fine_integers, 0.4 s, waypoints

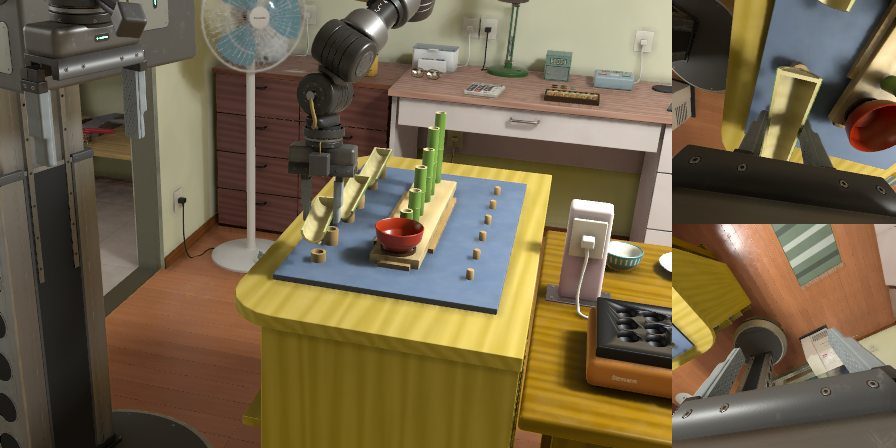R 454 -358 367, 0 0 -100, 0 -100 0, 110. L 377 206 86, 6 -8 -99, 92 38 2, 40. Base. Camera 1111 -947 629, -48 79 -38, 85 53 3
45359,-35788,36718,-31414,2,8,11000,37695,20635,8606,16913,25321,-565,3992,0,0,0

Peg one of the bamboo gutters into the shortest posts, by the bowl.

45350,-35749,36733,-31416,2,4,11000,44685,32339,13031,18379,25209,-183,119,-6,0,-3
